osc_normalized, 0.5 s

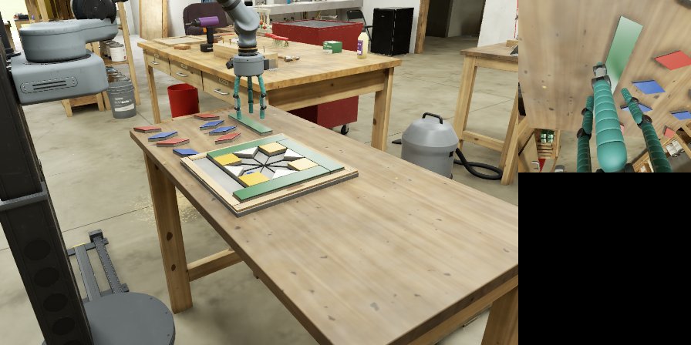R 623 70 42, -1 0 -100, -50 -87 0, 75. Base. Camera -8 -1116 451, 44 79 -43, 87 -50 -4

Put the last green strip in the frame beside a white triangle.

[0.003, 0.005, -0.066, -0.007, -0.011, -0.013, -0.17, 0.000, 0.000, 0.000]
